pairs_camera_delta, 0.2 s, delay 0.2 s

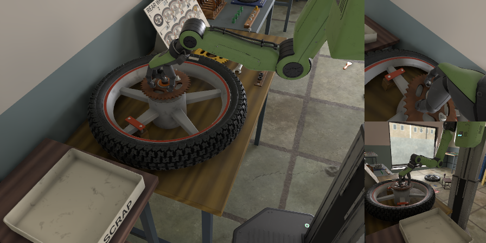R -65 -118 985, 4 73 69, -92 -24 31, 32, tips 19 17 125, 19 86 126, 7 43 74, -10 40 66. Base. Camera 777, -6 -71 -70

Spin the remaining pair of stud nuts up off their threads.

position x=-3 y=-11 z=+12 rotation rx=+2.3 ry=+0.2 rz=-1.6 grip=-7 thumb thumb_x=-5 thumb_y=-6 thumb_z=+0 index index_x=-8 index_y=-12 index_z=-2 middle middle_x=+0 middle_y=+0 middle_z=+0 ring ring_x=+0 ring_y=+0 ring_z=+0 | base forward=+0 left=+0 turn_left=+0.0
